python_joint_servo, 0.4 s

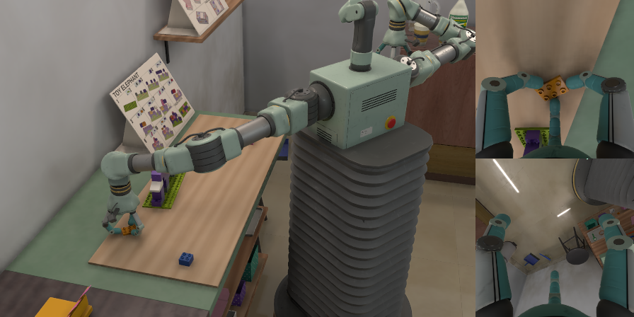R joints 121 90 -87 130 -133 154 91, 261 -428 239, 0 0 -100, 37 93 0, 142, tips 0 -82 147, 71 41 147, -71 41 147. L joints 87 103 -105 69 -108 87 16, 195 756 13, 0 0 -100, 23 97 0, 40, tips 0 28 133, 24 -14 133, -24 -14 133. Torso joints 346. Base. Camera -1092 1177 1056, 72 -46 -52, -55 -83 -3
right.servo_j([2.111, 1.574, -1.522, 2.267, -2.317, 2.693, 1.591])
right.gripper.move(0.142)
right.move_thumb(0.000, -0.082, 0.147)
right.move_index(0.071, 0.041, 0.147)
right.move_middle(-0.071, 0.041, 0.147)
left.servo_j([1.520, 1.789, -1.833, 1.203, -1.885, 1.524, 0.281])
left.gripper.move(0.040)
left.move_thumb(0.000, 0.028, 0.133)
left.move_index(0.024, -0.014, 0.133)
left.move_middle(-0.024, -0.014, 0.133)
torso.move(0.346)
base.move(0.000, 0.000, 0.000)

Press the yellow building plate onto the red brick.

left.servo_j([1.521, 1.788, -1.834, 1.202, -1.884, 1.522, 0.282])
left.gripper.move(0.018)
left.move_thumb(0.000, 0.021, 0.130)
left.move_index(0.016, -0.010, 0.129)
left.move_middle(-0.016, -0.010, 0.129)
